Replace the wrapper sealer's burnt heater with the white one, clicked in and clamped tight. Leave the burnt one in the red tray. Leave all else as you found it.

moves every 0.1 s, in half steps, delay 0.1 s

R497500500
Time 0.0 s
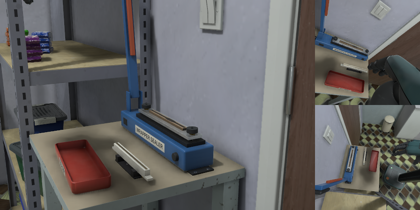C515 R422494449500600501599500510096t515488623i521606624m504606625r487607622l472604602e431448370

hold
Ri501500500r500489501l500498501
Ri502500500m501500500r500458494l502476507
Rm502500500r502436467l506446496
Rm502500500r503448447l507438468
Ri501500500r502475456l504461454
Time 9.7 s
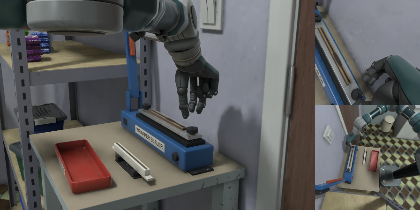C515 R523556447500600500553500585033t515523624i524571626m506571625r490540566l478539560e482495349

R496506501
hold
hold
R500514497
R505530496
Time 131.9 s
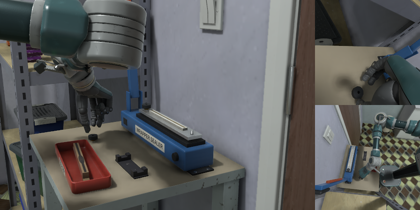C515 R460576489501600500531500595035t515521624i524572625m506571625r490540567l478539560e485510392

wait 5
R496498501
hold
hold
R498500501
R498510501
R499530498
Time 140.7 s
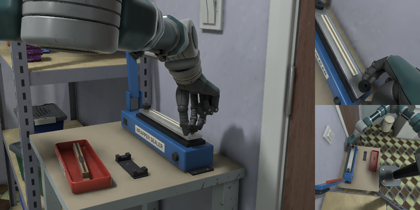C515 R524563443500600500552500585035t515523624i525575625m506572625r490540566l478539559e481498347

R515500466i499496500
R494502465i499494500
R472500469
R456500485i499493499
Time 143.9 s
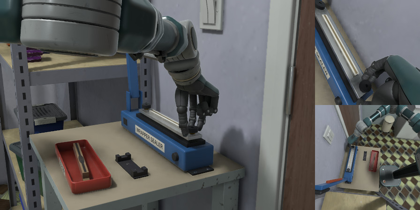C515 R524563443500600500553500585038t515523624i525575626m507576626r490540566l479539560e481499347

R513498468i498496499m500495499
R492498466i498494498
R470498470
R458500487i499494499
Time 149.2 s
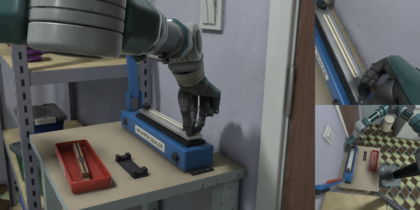C515 R524565446500600500549501587018t515530623i524563625m506563625r490540564l479539558e482500350

Rt504531487i497482494m499484493r500500497l501501497
Rt505527489i497484494m500487494r500500497
Rt504521493i498487496m500490496r500500497l500500498
Rr500500497l500500498
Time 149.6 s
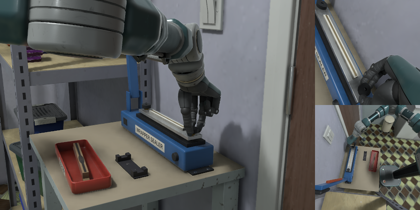C515 R524565446500600500549500587017t514531623i524563625m506562624r490540561l479540555e482500350

Rt505524491i498485495m499488495l500500498
R496498501499506498500t505527489i497484494m499487494r500501497l500501498
R496500501499526498500l500501498
R496500501500548500500t505523492i497486495m499489495
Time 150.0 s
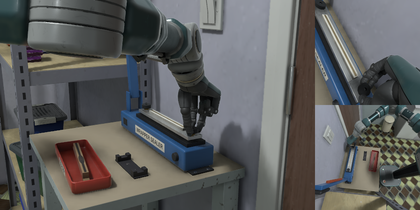C515 R524565446500600499555501584017t514531623i524563625m506562625r491541558l479540552e482500350

R496498501500560500500t505525491i497485495m499488495r499501499l500501499
R497498500499562498500t506527489i497483494m499487494r499501499l500501499e507498520
R497498500499562498500
R498498501499562498500t505523491i498485495m500489495r500501499l500501499
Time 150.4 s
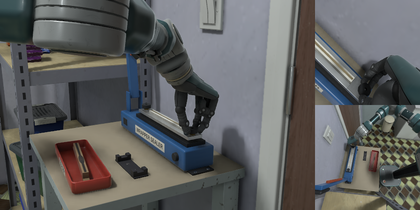C515 R523564446500600500581500559017t514531623i523563625m505562625r490542557l478541551e483500352

R500498500500562500500t506526490m500488494
R499498498500562500500t506527489i498484494m500487494r500501499
R499498498499562498500t507528489i498485495
R499498498499562498500i497486495
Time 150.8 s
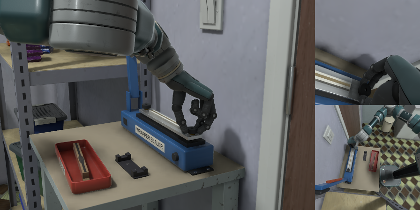C515 R523565446500600500599500514016t512531623i525561625m505562624r490543556l478542551e485501361

R499498498499562498500
R500498497500558500500t510525490m500488495
R500498497498536501500t510524491i497488495
hold
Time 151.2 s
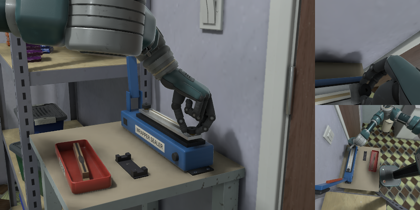C515 R523565447500600500598500480015t511531623i525560625m505562624r490543556l478542550e486502369

Rt511523492i497490496m501489496
R498498497500502500500t511522492m501490496
hold
Rt511521493
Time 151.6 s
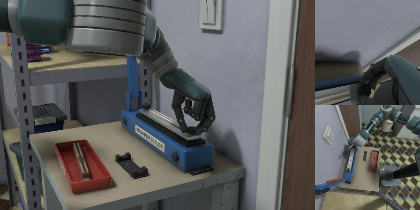C515 R523564446500600500597500477016t512531623i525560625m506562625r490543556l478542550e487502370

Rt508515495i497493497m499493497
R498498497t502505499i499498499m500498499
R498496497t499500500i500501500m500501500
Rt499499500m500501500
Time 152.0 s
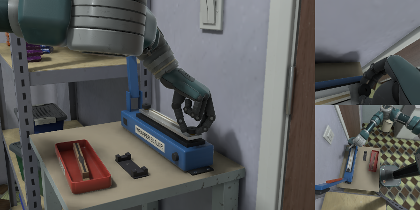C515 R524564446500600500597500477019t512529624i525562625m506563625r490543556l478542550e487502370

Rt500499500i500501500m500502500
R497498500t500499499i500501500m500503500
Rt500495500i500506500m500507500r500499502l500499501
Rt501494500i499508500r500499504l500499503
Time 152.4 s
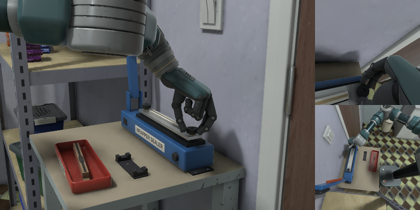C515 R524564446500600500597500476023t512527624i525564625m506565625r490543556l478542550e487502370

Rt502496500i499506500r500498507l501498506
R497494502t502499500l501499504
R497478502
R496458501499496498500t501496500i499505500m500505500r500500502l500500502
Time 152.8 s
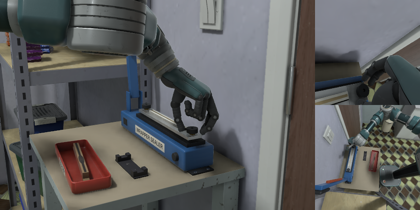C515 R524564446500600500597500476034t514522624i524571625m506571625r490540562l479540556e487502370

R490440497499484498500t501492500i499508500m500509500r500500502
R481434492500474500500r500500502
R469436486500468500500i500504500r500500502l500500502
R460442480500466500500r500500502
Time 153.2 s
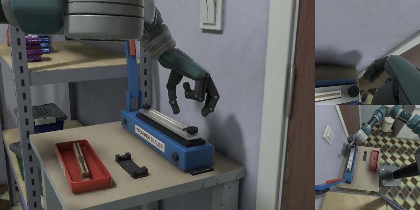C515 R521550444500600500600500492049t515515624i523579625m506579625r490540565l478540558e486496364

R450450477500464500500
R448458477500466500500l501499501
R449468476500470500500e483484450
R454476479501474502500
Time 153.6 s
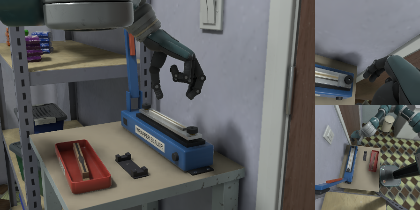C515 R511542440501600500599499515050t515514624i524579625m506580625r490540566l479539559e483492352

R462482483498480501500
R474488489498486501500
R486494495
hold
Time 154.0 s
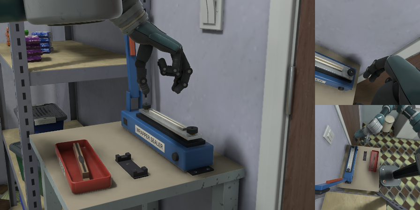C515 R506539437500600499597500526050t515514624i524579625m506580625r490540566l479539560e481491347

hold
hold
hold
hold
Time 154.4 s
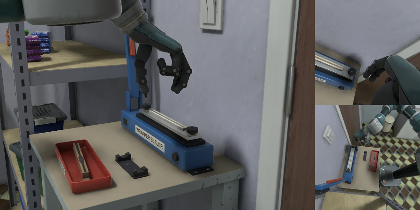C515 R506539437500600499597500526050t515514624i524579625m506580625r490540566l479539560e481491347

hold
hold
hold
hold
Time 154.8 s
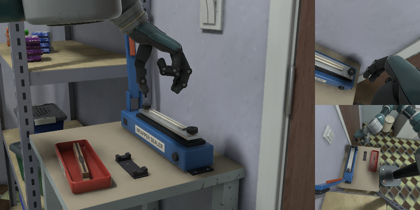C515 R506539437500600499597500526050t515514624i524579625m506580625r490540566l479539560e481491347

done
